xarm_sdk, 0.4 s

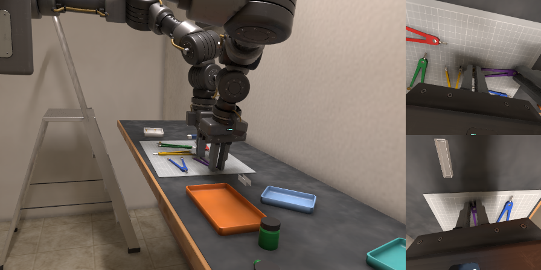R 532 -143 17, 0 18 -98, -100 0 0, 14. L 546 -36 22, 0 0 -100, -26 -97 0, 7. Base. Camera 105 -786 257, 50 84 -21, 87 -50 6
right.set_servo_cartesian([531.7, -142.6, 16.7, -179.8, 10.6, -89.8])
right.set_gripper_position(112)
left.set_servo_cartesian([545.5, -35.7, 22.0, -180.0, 0.1, -15.2])
left.set_gripper_position(52)
base.move(0.0, 0.0, 0.0)

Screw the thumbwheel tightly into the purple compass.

right.set_servo_cartesian([532.0, -142.6, 16.5, -179.8, 10.6, -89.7])
right.set_gripper_position(64)
left.set_servo_cartesian([545.6, -35.9, 22.8, -180.2, 0.1, -15.3])
left.set_gripper_position(168)
